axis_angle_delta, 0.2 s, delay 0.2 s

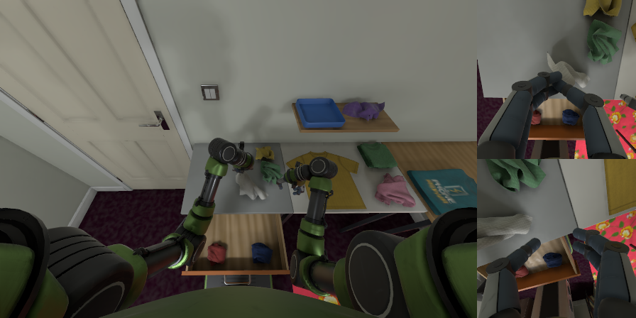R 427 -242 952, 0 -1 -100, -28 -96 1, 50, tips 0 -34 145, 12 33 146, -12 33 147. L 492 -19 1033, 28 0 -96, -6 -100 -1, 0, tips 0 2 143, 12 0 145, -12 -1 145. Base. Head 0 55. Camera 105 -1 1668, 57 0 -82, 0 -100 0

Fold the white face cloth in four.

right position: 1.1 3.3 0.3; rotation: 0.05 0.01 1.00 4.5; gripper: 5.0; thumb: 0.0 -0.1 0.0; index: 0.0 -0.1 0.0; middle: 0.0 0.0 0.0
left position: 0.0 4.4 6.0; rotation: -0.24 -0.69 0.68 7.8; thumb: 0.0 -2.5 -1.7; index: 0.0 2.0 -1.2; middle: 0.0 2.1 -1.2
base: 0.0 0.0 0.0
